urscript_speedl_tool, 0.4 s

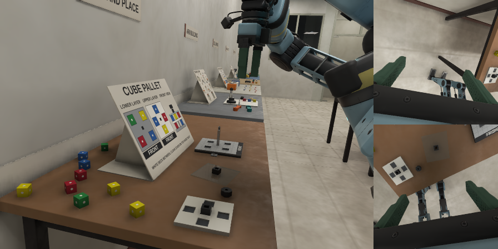R 170 29 728, 0 100 0, 48 0 88, 110. L -195 139 77, -5 94 35, 30 -32 90, 110. Base. Camera 352, 1 24 97, 100 -5 0

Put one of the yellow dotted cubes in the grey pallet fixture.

speedl(in_tool([0.000, 0.000, 0.000, 0.00, 0.00, 0.00]), a=5) # right
rq_move(0) # right
speedl(in_tool([0.065, 0.067, 0.058, -0.40, 0.08, -0.02]), a=5) # left
rq_move(0) # left
set_base([0.000, 0.000, 0.000])
